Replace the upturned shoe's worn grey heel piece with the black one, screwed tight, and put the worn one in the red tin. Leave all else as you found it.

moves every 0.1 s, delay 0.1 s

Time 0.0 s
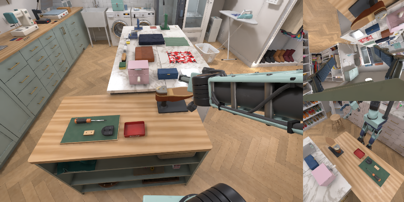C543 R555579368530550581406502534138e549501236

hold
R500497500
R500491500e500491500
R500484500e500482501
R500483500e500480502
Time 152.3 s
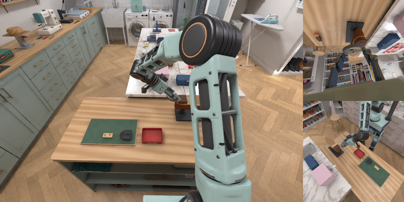C543 R531624394563573526459503591065e531521320

R465517466501471504500
R465524466503471502500e497487480
R466532466505469500500e493496493
R471536472506471498500
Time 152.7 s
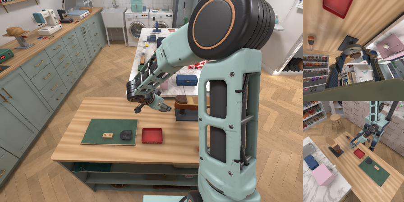C543 R516631379542575551424498565065e531512307

R476539478507474496500
R481541484508476495500
R484542487508478495500
R489542491507484496500
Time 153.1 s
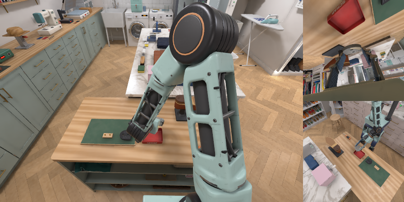C543 R506648368520566572404498529065e524520317

R493540495505490498500e483554538
R496532498503495499500e489542527
R499522499
R500512500
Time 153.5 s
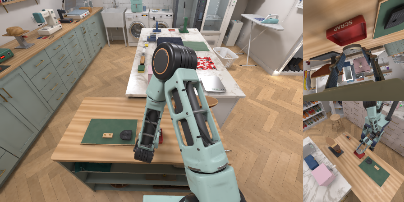C543 R502665365509559580401500512065e516541333

R500506500
hold
hold
hold
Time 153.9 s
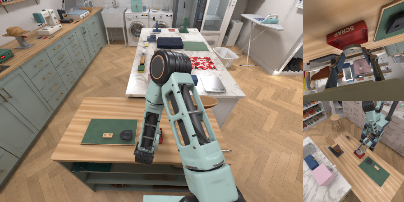C543 R502669365509559580401500512065e515545335

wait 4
R500503501
R500507502500501500500
R501513503500502500500
R501517504
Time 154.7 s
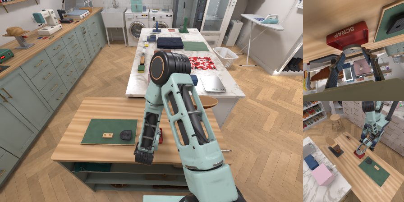C543 R502670365510559580401500513065e514547336

R501519502500501500500
R500519500
R500518500
R500515500
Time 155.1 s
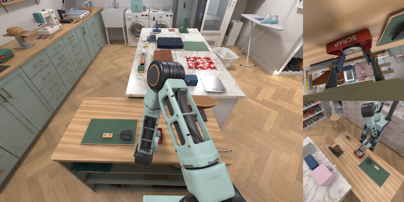C543 R502678366512559580401500515065e512555339

R500509500
R500506499
hold
hold
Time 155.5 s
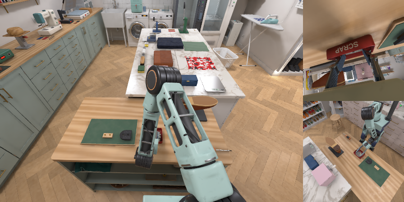C543 R502681367512558580401499515065e511559341

R500504499498500500510
R500502500498500500512
R500499501
R500498500500500500500
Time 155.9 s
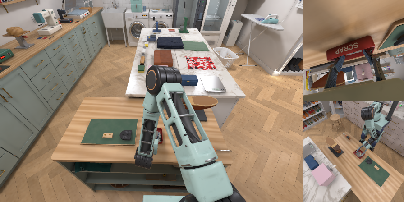C543 R502682366512559580401500515076e511559340

R500495499
R499488500
R497474500499501500500e509471491
R493462500498505501500
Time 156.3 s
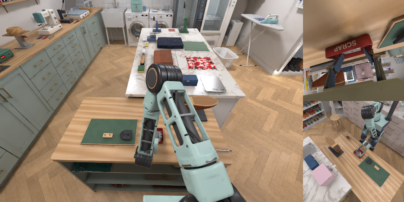C543 R502679366512559580401500515077e511556339

R485466501494514504500
R476479500490523506500
R470487500489529506500
R469492499490530505500e490501497
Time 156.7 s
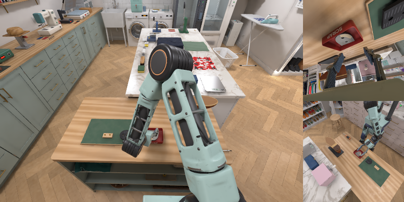C543 R496666367524567571406497534077e514539332

R472495499493530503500e487514505
R475497499495529501504
R476499498497527499500
R478499498498525497506
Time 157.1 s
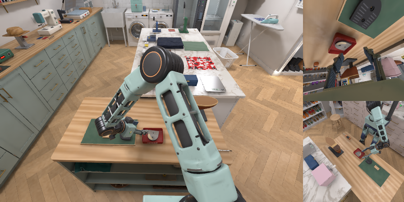C543 R483663366547575546431499572079e508544332

R479500499500524496500
R481500500501521495503
R481501500502519494500
R482501500503518494503
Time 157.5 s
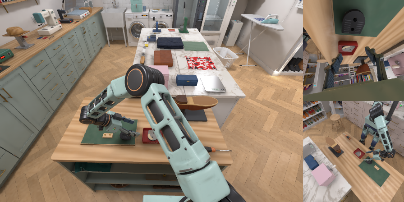C543 R474663365565572524461504592088e495557333

R484502500503516494500
R485502501503514494503
R486503501503512494500
R486504500503510494500
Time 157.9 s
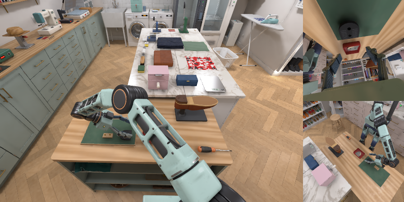C543 R467663365576565508486503599094e483573330

R487507500503508495500
R488509500502505497500
R492512500501502498500
R496513501501500499503
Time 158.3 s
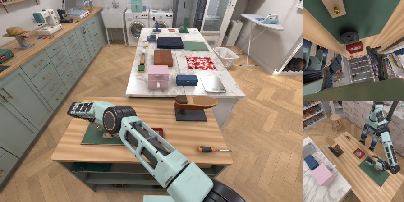C543 R461666365581559500500501600094e474591323

R499510501
R499506501
hold
hold
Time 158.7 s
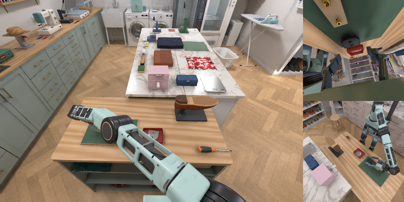C543 R460671365581558500500500600097e471598320

hold
hold
R500500500
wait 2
R501505500
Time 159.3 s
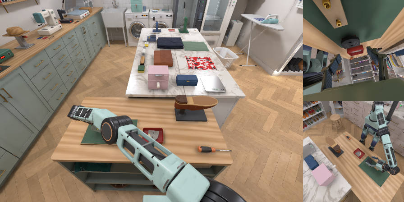C543 R460671365581558500500500600097e471598320

R501510500
R501514499500501500500
R501515499
R500511500
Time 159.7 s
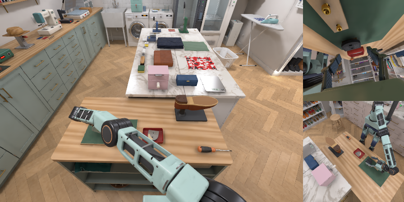C543 R460675365581558499501500600097e471602319

R500506500
hold
hold
hold
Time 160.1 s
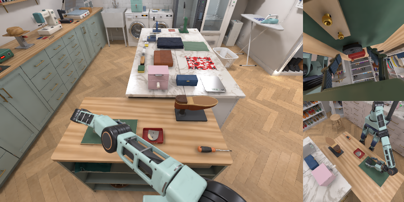C543 R460678365581558499501500600097e470607317

R500500500500500500460
R500500500500500500460
R500500500500500500460
R500500500500500500460
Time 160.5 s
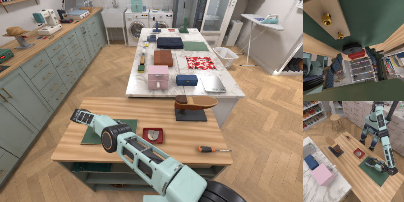C543 R460678365581558499501500600083e470607317

R500500500500500500460
R500500500500500500490
R500500500500500500490
R500500500500500500490
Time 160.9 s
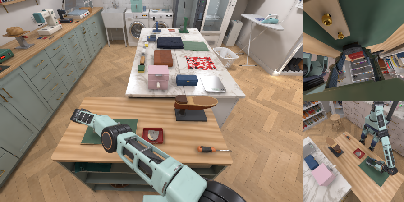C543 R460678365581558499501500600065e470607317

R500500500500500500490
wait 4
R500495500
R501488501
R504471503
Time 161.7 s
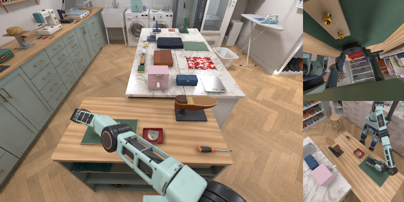C543 R460677365581558499501500600065e471605317

R510456507
R521449515
R532451522e523444516
R541458529e523451511
